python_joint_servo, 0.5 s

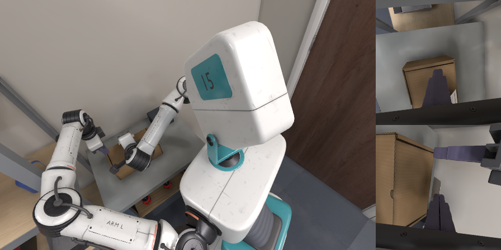R joints 120 -15 -104 88 -114 100 27, 522 72 176, 84 -28 -47, 44 -15 88, 0. L joints 121 26 -113 71 -66 80 -68, 590 160 143, 20 -7 -98, 93 -31 21, 0. Torso joints 212. Base. Camera -46 258 762, 47 -50 -73, -80 -58 -12
right.servo_j([2.099, -0.255, -1.810, 1.532, -1.995, 1.744, 0.470])
right.gripper.move(0.000)
left.servo_j([2.113, 0.446, -1.970, 1.247, -1.148, 1.403, -1.182])
left.gripper.move(0.000)
torso.move(0.212)
base.move(0.000, 0.000, 0.000)

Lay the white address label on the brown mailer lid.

right.servo_j([2.069, -0.258, -1.839, 1.584, -2.018, 1.737, 0.526])
left.servo_j([2.098, 0.392, -1.960, 1.236, -1.150, 1.391, -1.139])
